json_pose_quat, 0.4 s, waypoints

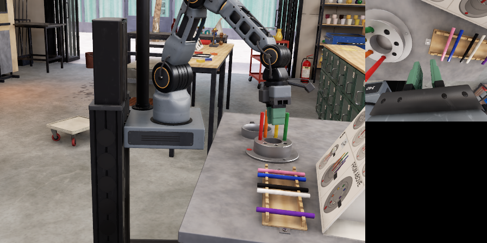R 372 -311 1001, 7 -15 -99, 17 -97 16, 21. Base. Camera 60 -1481 1330, 3 96 -28, 100 -2 3
{"arm": {"position": [0.372, -0.311, 1.001], "rotation": [0.080, 0.993, 0.088, 0.026], "gripper": 0.021}, "base": [0.000, 0.000, 0.000]}

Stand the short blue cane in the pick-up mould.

{"arm": {"position": [0.334, -0.376, 0.960], "rotation": [0.056, 0.968, -0.023, 0.243]}}
